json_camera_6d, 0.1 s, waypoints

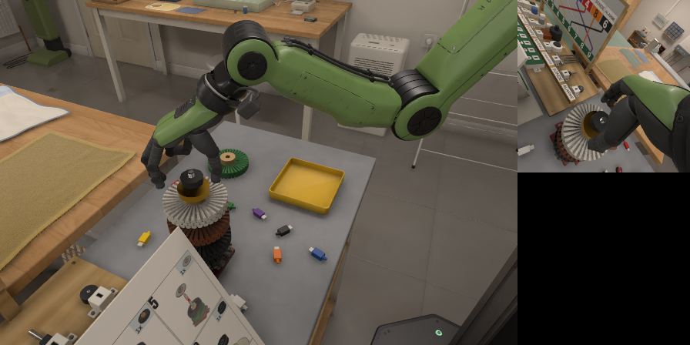R -117 7 573, 0 78 63, -100 4 -4, 73, tips 16 1 124, 23 89 126, 6 89 125, -10 40 66. Camera 594, -1 -78 -63
{"arm": {"position": [-0.117, 0.007, 0.573], "rotation": [0.060, 0.627, -0.777, -0.998, 0.041, -0.045], "gripper": 0.073, "thumb": [0.016, 0.001, 0.124], "index": [0.023, 0.089, 0.126], "middle": [0.006, 0.089, 0.125], "ring": [-0.010, 0.040, 0.066]}}

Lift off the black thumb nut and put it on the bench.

{"arm": {"position": [-0.110, 0.006, 0.570], "rotation": [0.067, 0.629, -0.775, -0.998, 0.033, -0.059], "gripper": 0.071, "thumb": [0.015, 0.004, 0.124], "index": [0.023, 0.090, 0.125], "middle": [0.006, 0.089, 0.125], "ring": [-0.010, 0.040, 0.066]}}
